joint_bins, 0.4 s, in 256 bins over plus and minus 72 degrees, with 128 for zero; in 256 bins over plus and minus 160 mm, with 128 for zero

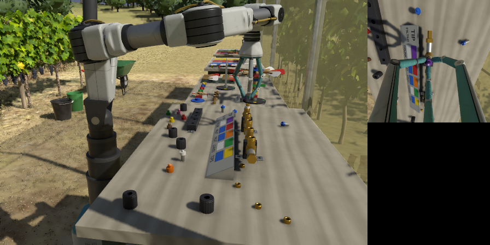R joints 103 29 -91 79 -83 95 -92, 596 -69 133, 0 0 -100, 79 -62 0, 17, tips 0 -15 199, 12 7 200, -14 7 199. Torso joints 299. Base. Camera 328 -1156 387, 2 95 -31, 100 -2 0

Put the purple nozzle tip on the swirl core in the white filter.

127 128 128 128 127 127 128 2 128 128 128 128 128 128 128 128 128 128 128 128 128
